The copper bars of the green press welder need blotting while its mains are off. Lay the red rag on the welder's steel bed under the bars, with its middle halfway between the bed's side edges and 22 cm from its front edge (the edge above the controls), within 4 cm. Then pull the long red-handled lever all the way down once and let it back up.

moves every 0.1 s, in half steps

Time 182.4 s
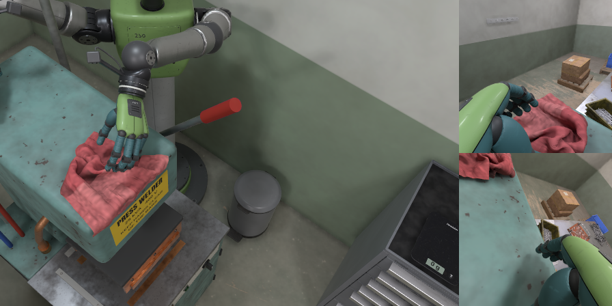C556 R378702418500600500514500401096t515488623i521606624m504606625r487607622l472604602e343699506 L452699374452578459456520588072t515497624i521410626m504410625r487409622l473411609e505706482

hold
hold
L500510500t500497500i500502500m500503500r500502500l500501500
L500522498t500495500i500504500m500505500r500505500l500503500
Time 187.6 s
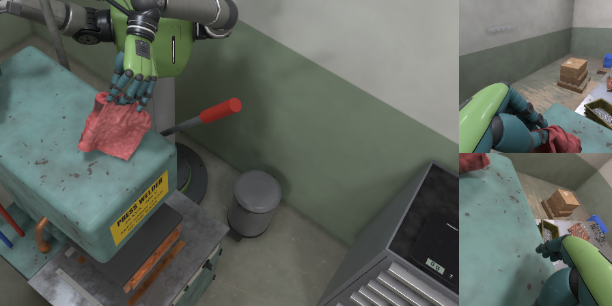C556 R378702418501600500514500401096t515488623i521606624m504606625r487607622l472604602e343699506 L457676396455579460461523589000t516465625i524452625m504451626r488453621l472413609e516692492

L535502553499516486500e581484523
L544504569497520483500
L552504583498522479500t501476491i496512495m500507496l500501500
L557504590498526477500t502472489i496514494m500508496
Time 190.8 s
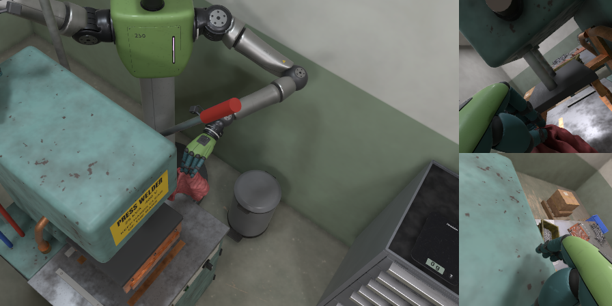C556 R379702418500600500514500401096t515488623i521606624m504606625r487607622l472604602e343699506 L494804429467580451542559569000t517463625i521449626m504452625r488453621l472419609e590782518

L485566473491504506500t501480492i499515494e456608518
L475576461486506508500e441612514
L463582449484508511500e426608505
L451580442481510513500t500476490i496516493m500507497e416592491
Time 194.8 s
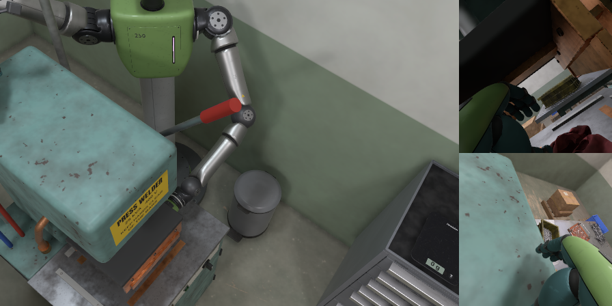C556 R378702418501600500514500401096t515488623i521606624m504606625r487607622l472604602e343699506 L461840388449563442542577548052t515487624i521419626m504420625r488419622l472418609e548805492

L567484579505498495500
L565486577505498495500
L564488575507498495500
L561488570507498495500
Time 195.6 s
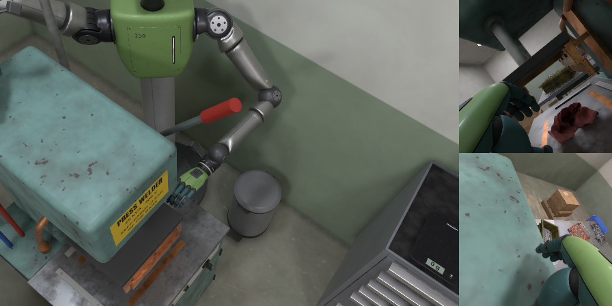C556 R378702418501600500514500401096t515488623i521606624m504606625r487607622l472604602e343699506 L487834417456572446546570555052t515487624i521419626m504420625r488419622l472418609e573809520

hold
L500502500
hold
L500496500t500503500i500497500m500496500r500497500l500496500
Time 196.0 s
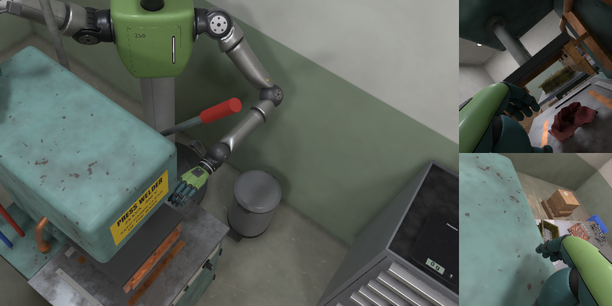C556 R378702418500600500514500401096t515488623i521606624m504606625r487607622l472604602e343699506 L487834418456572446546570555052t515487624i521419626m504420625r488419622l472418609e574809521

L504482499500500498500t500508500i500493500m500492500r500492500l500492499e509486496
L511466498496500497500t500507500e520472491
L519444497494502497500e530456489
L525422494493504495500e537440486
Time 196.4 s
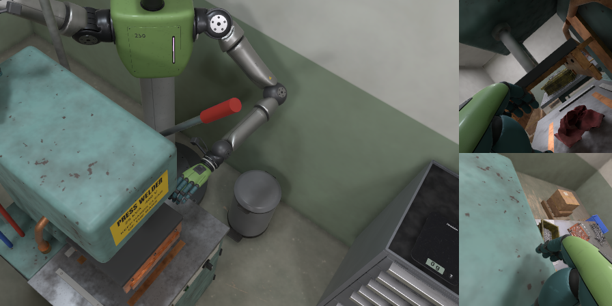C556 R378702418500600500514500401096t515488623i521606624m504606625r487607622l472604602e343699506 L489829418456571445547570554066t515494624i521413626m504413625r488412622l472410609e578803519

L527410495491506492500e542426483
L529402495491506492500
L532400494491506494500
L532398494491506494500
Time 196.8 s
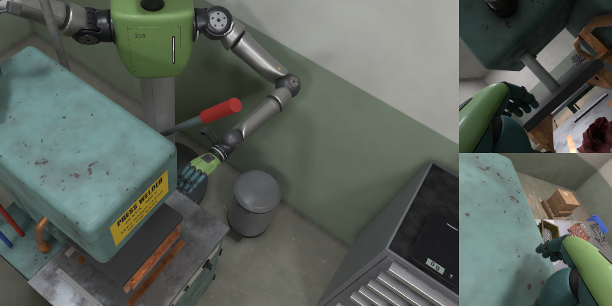C556 R378702418500600500514500401096t515488623i521606624m504606625r487607622l472604602e343699506 L495809416458570442552571548067t515494624i521413626m504412625r488411622l472410608e587785516

L531398496491506492500
L532398494491504492500
L528398493489504492500
L525398494488504490500
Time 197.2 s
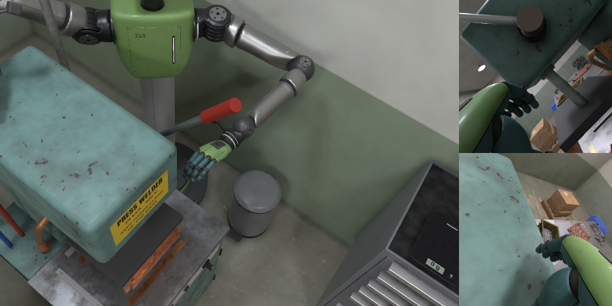C556 R379702418500600500514500401096t515488623i521606624m504606625r487607622l472604602e343699506 L503784414460568438559571540067t515494624i521413626m504412625r488411622l472410608e593760515

L525398494488502490500
L525396496488502488500e497384516
L523396496488500488500e490390521
L521396496486500487500e484396523
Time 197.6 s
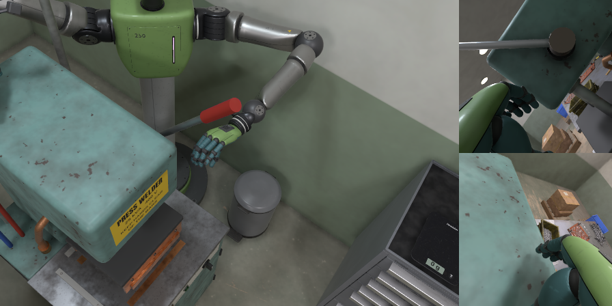C556 R379702418500600500514500401096t515488623i521606624m504606625r487607622l472604602e343699506 L509762413465565433565569533067t515494624i521413626m504412625r488411622l472410608e593735519

L519394495484498485500
L517396495485498483500
L515394497483498483500
L513394496481496482500
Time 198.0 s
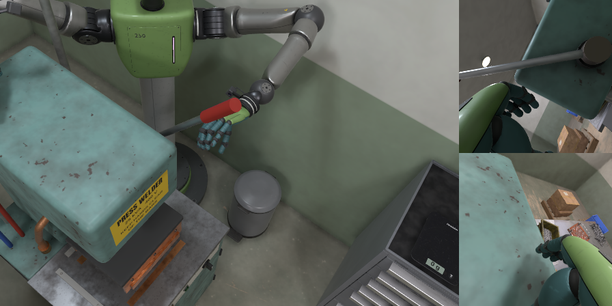C556 R378702418500600500514500401096t515488623i521606624m504606625r487607622l472604602e343699506 L513739412473560425573564525067t515494624i521413626m504412625r488411622l472410608e587714524

L513396496481494482500
L511396498481494480500
L511396498481494480500
L509398497479494480500
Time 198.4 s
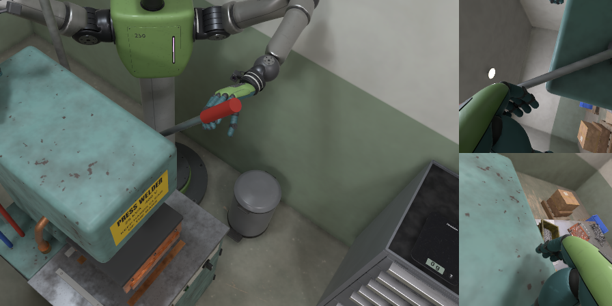C556 R378702418500600500514500401096t515488623i521606624m504606625r487607622l472604602e343699506 L516716411484552416580556520067t515494624i521413626m504412625r488411622l472410608e579699531

L509398496481494482500
L507398495483496483500
L505396493483496483500
L502400490484496485500
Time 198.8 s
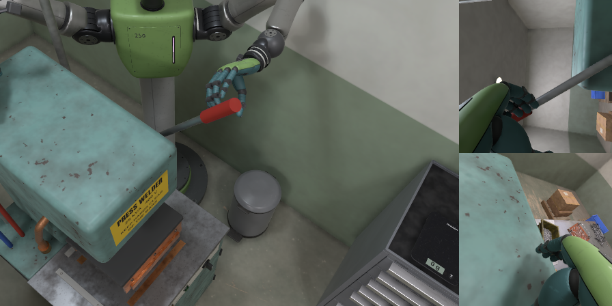C556 R378702418500600500514500401096t515488623i521606624m504606625r487607622l472604602e343699506 L518696409493543410586548516067t515494624i521413626m504412625r488411622l472410608e569687535

L496408487490496490500e456468494
L491416484e460476487
L491438484
L492462488498500500500
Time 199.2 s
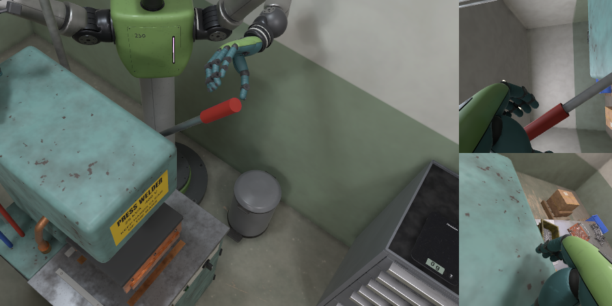C556 R378702418500600500514500401096t515488623i521606624m504606625r487607622l472604602e343699506 L518676406497537407589543515067t515494624i521413626m504412625r488411622l472410608e559681533

L495482495
hold
hold
L500500498t500498500m500501500l501502501
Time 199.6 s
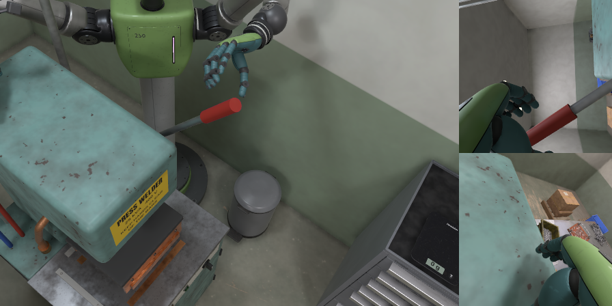C556 R378702418500600500514500401096t515488623i521606624m504606625r487607622l472604602e343699506 L517673405497537407589543514067t515494624i521413626m504412625r488411622l472410608e558680533

L499506484t500494500i500504500m500505500r500505500l500508501
L494512466t500494500l500507501
L490518445t500495500i500504500m500505500r500505500l500504500
L487522435t500496500i500504500m500505500r500505500l500503499
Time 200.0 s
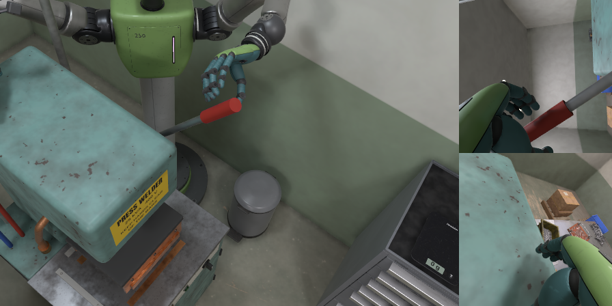C556 R378702418500600500514500401096t515488623i521606624m504606625r487607622l472604602e343699506 L515675396497537407589543514056t515488624i521417626m504418625r488417622l472417610e556682526

L486524430t500496500i500505500m500505500r500505500
L489522435t500496500i500505500m500505500r500505500l500504500
L490518452t500496500i500505500m500505500r500505500l500506500
L494512466t500496500i500505500m500505500r500505500l500506500
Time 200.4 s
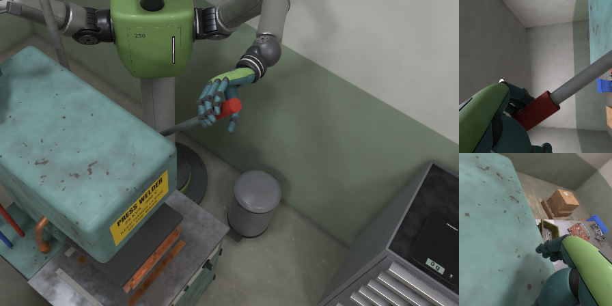C556 R378702418500600500514500401096t515488623i521606624m504606625r487607622l472604602e343699506 L513680384497537407589543514045t515483624i521423626m504424625r488423622l472424609e552686513

L500508480500500502500t500496500i500506500m500505500r500505500l500505500
L505508485502500502500t500496500i500506500m500505500r500505500l500505500
L513514486503500505500t500496500i500506500m500505500r500505500l500505500
L519522483506500509500t500496500i500506500m500505500r500505500l500505500
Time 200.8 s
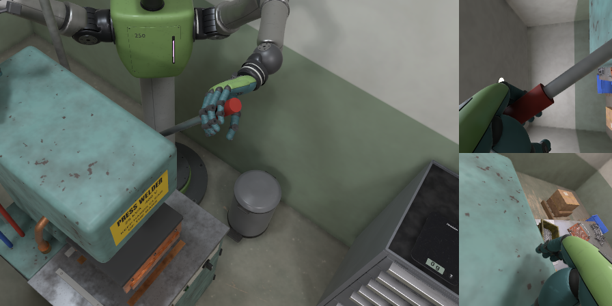C556 R378702418500600500514500401096t515488623i521606624m504606625r487607622l472604602e343699506 L514682381496538408588546515033t515479624i521431626m504430625r488430622l472428609e551688509

L535540474512500514500t500496500i500506500m500505500r500505500l501500500
L556564457516500521500t500496500i500506500m500505500r500505500
L566584449520500526500t500496500i500501500m500505500r500505500l501501500
L564594451521500528500t500495500m500505500r500505500l500501500
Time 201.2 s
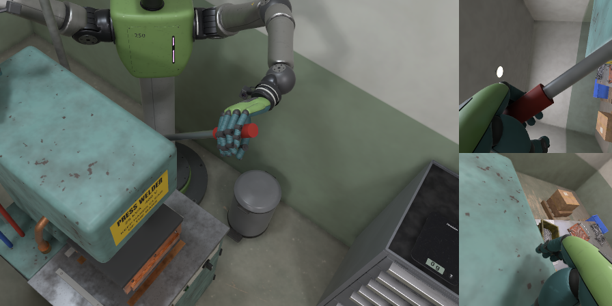C556 R378702418501600500514500401096t515488623i521606624m504606625r487607622l472604602e343699506 L523694374490547412580556520024t515474624i521434626m504437625r488436622l472427609e555695503

L559598454523500529500t500495500m500505500r500505500
L556604457523500529500t500495500m500505500r500506500
L552610461523500531500t500496500m500505500r500506500
L545614463523500529500t499496500m500505500r500501500l501501500
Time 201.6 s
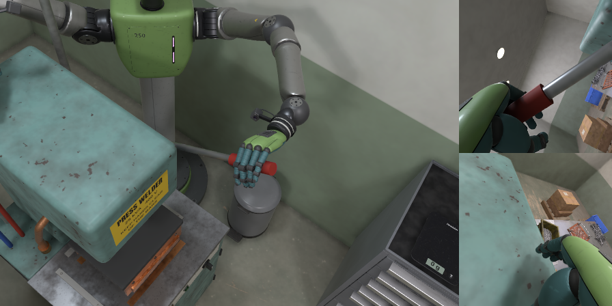C556 R378702418501600500514500401096t515488623i521606624m504606625r487607622l472604602e343699506 L532711368481555419569566529016t516469624i521433626m504442625r488441622l472426609e559706495

L538616468521500528500t499496500m500505500
L533618473521500528500t500496500m500505500r500499499
L526624478523502531500t500496500m500504500
L520624481523502529500t500496500m499500500
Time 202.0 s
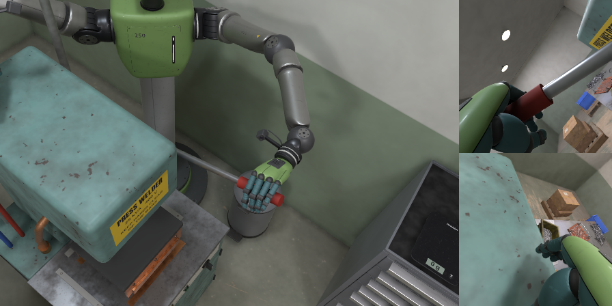C556 R378702418500600500514500401096t515488623i521606624m504606625r487607622l472604602e343699506 L538735363467562429553575540008t515463624i521433626m504447626r488440621l472425609e561719489

L515624486523500529500t500496500m500499499e516576479
L508626491523500529500t500496500e517576483
L503630496523500529500t500496500e511572484
L496628501521500528500t500497499i500505499m500502500l501501501e508568487
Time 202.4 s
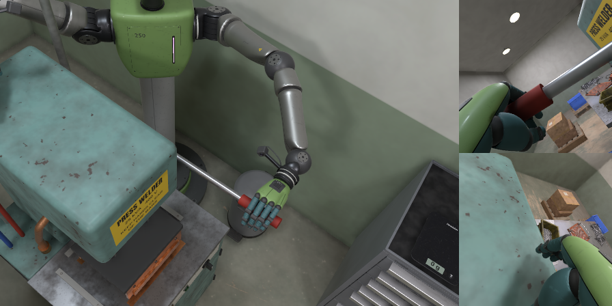C556 R378702418500600500514500401096t515488623i521606624m504606625r487607622l472604602e343699506 L539758363455564438538576552004t515459625i521433626m504446625r488440621l472424609e564733485

L489628506521502530500t502486493i499511497m500505498r500501500l500502501
L482626509521502528500t503474486i499518494m500508496r500503499
L477622514521500528500t505469481i499520493m501510495r500504498l501503500
L474608518520500526500t503480487i499515494m501507496r500504499
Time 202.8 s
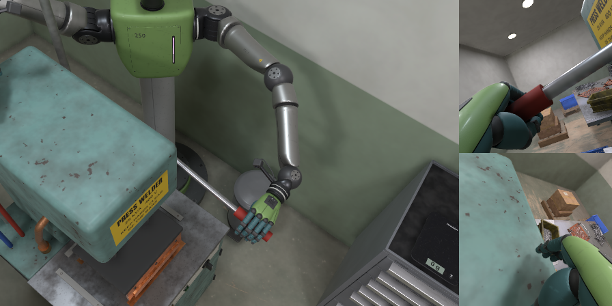C556 R378702418500600500514500401096t515488623i521606624m504606625r487607622l472604602e343699506 L536779365442562447523574563000t517444618i521438624m505452623r488443620l472424609e566745484

L475592516516502521500t501491495i499511497m500503499r500501500
L477574514511502516500t500499499i500507498m499500500r500499501
L479562515510500512500t499507502i501502500m499498501
L481552513508500510500t498514505i501498501m500496502r500498501l501501500
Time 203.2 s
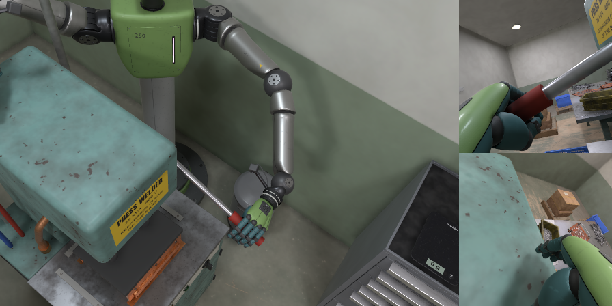C556 R379702418500600500514500401096t515488623i521606624m504606625r487607622l472604602e343699506 L532790367436560452516571569000t517448619i521437625m504450623r488442621l472424609e566751484

L486538510
L489528506t498509503
L491522504501500504500t500497499i499505499m500502500r500501500
Lt502480491i499514496m500506497r500503499l500503500
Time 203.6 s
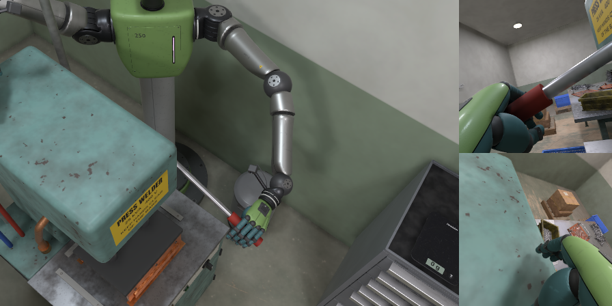C556 R378702418500600500514500401096t515488623i521606624m504606625r487607622l472604602e343699506 L532792368435559453515571569000t515455622i521435626m504448625r488441622l472423609e566753484

Lt505468482i499521492m501510495r500505498
L491518503m501509495
L496508501498502498500t500494497i499506499m500495501r500494502l501497501
L503490496495502493500t497531509i500481504m499469505r499476504l498485500
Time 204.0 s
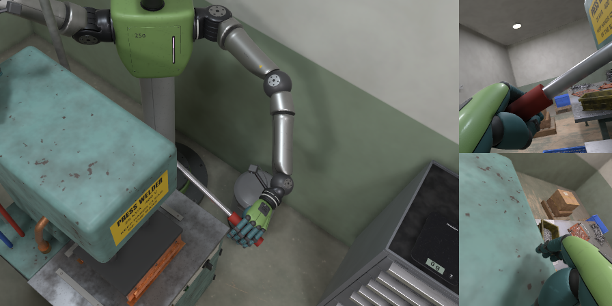C556 R379702418500600500514500401096t515488623i521606624m504606625r487607622l472604602e343699506 L532791368436560453516571569000t517443617i522438625m505450623r487443621l472424609e566752484

L510466492490500488500t496558508i501466503m499456504r498463502l499478497
L514446488487500483500t497556506i500463499m500458500r501470500l500482495
L515432486485500479500t500539498i499473494l501491496
L513422486482500476500i498484495m500489498r501489498l503496498
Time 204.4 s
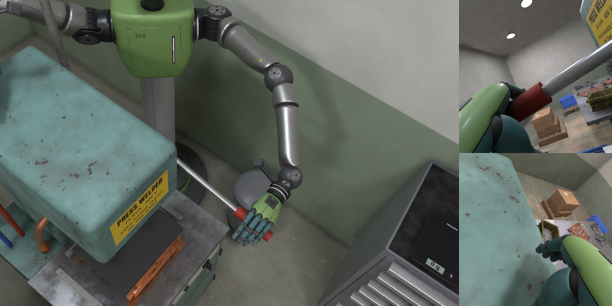C556 R378702418500600500514500401096t515488623i521606624m504606625r487607622l472604602e343699506 L537777365444563447526575562085t514501625i522399626m504403626r488406623l470398604e566745484

L510414490482500476500t501507499i499496499l503498499
L506412491482500476500i500502501l503500500
L499412494482500476500i500505502l502503502
L496416497484500479500i500504501r500499500l502505503
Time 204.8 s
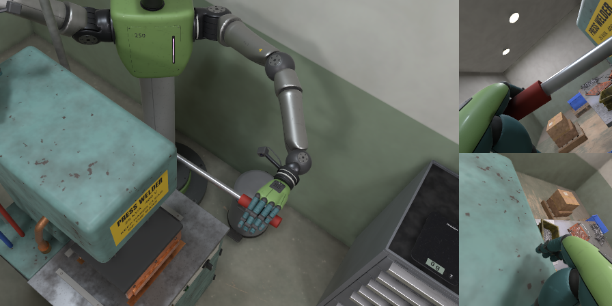C556 R378702418500600500514500401096t515488623i521606624m504606625r487607622l472604602e343699506 L540753362458564436542576549095t514508624i521397625m504399625r487399622l472394601e564733485

L492412501482500476500i500503501l502505503
L489412504482500476500l501504502
L484414509484500477500l501505503
L480414511484500477500l501506503e487444518
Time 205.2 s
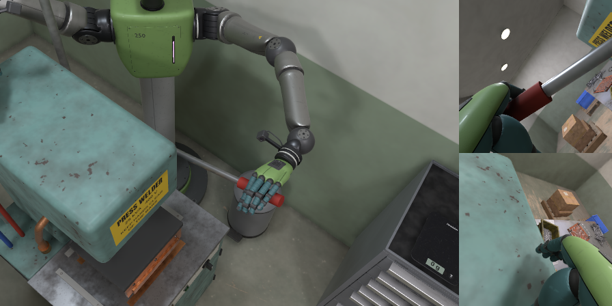C556 R378702418500600500514500401096t515488623i521606624m504606625r487607622l472604602e343699506 L538734363469562428555574540094t514508624i521399626m504399625r487398622l473397603e563721489

L475414516482502476500e486444522
L472416519482500476500l500504502
L470420521482500476500i500499499l500503502
L465422522482500476500
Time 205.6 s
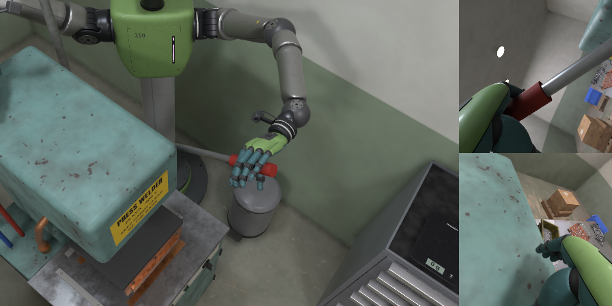C556 R378702418500600500514500401096t515488623i521606624m504606625r487607622l472604602e343699506 L532712367480556420569567529094t514508624i521400626m504399625r487398622l472399604e560708494

L460424527482500476500
L458426531482500476500i501497498
L455428535482500476500i501496498
L453434536482500476500i501495497
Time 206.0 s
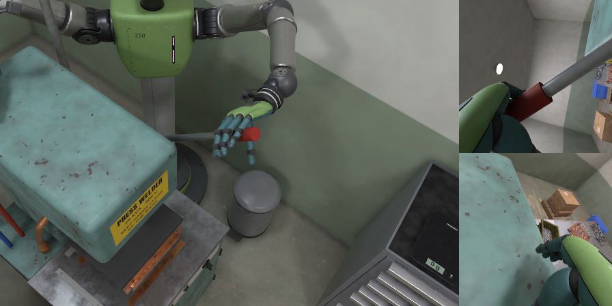C556 R378702418501600500514500401096t515488623i521606624m504606625r487607622l472604602e343699506 L523694374490547412580556521092t514508624i521402627m504399625r487398622l472400604e556697502

L458446531484502479500i501493496
L465458526487502483500i500497498
L471470523490500488500i500500501
L477476524492500490500
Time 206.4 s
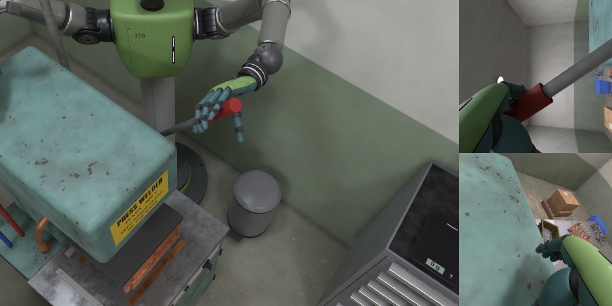C556 R378702418501600500514500401096t515488623i521606624m504606625r487607622l472604602e343699506 L514682381496539408588545515095t514508624i522396624m504399625r487398622l473400605e553689508

L491478537493500495500l500502501
L500472557496500497500l499498499
L507470576l499497499
L513474584
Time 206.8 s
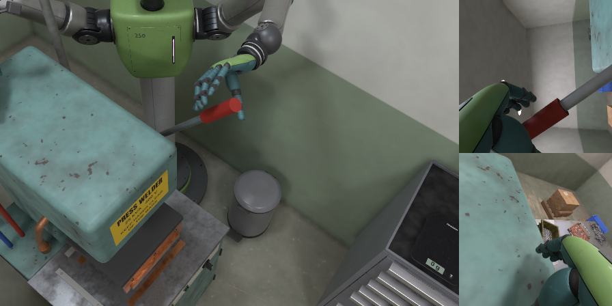C556 R378702418501600500514500401096t515488623i521606624m504606625r487607622l472604602e343699506 L514677392498536407589543514094t515508624i521398626m504399625r487398622l472401605e556685519

L515474584l500498499
L514476580
L509482563
L506486544
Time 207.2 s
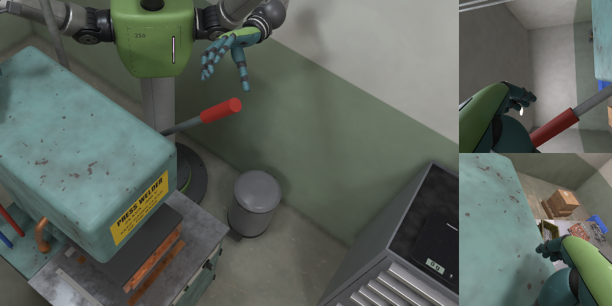C556 R378702418501600500514500401096t515488623i521606624m504606625r487607622l472604602e343699506 L516671410497536407589543514094t515508624i521398626m504399625r487398622l472399604e561681535

L504494521
hold
hold
hold
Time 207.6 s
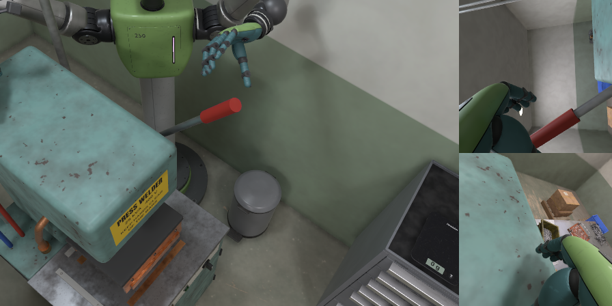C556 R378702418500600500514500401096t515488623i521606624m504606625r487607622l472604602e343699506 L517671412497536407589543514094t515508624i521398626m504399625r487398622l472399604e561681538

hold
hold
hold
hold
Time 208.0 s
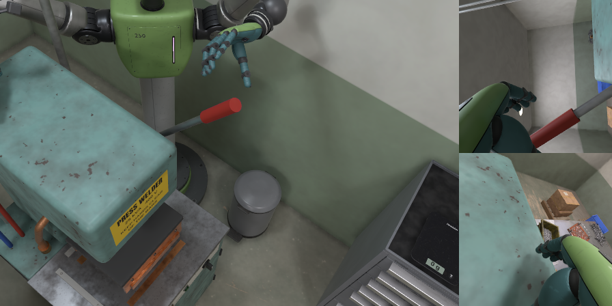C556 R378702418500600500514500401096t515488623i521606624m504606625r487607622l472604602e343699506 L517671412497536407589543514094t515508624i521398626m504399625r487398622l472399604e561681538

hold
hold
hold
hold
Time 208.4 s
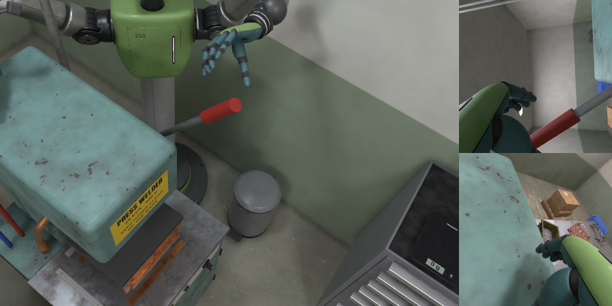C556 R378702418500600500514500401096t515488623i521606624m504606625r487607622l472604602e343699506 L517671412497536407589543514094t515508624i521398626m504399625r487398622l472399604e561681538

done
